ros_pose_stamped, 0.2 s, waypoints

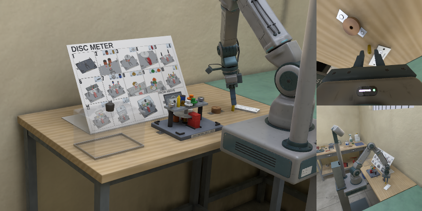R 445 -151 46, -15 -15 -98, 70 -71 0, 30. Base. Camera -815 1323 631, 73 -61 -31, -63 -78 5
pose: {position: {x: 0.4453, y: -0.1513, z: 0.0461}, orientation: {x: 0.919, y: 0.379, z: -0.098, w: 0.042}}
gripper: {position: 0.0302}
base: {forward: 0.0000, left: 0.0000, turn_left: 0.000}

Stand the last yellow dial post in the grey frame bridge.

pose: {position: {x: 0.4453, y: -0.1512, z: 0.0360}, orientation: {x: 0.919, y: 0.379, z: -0.097, w: 0.042}}
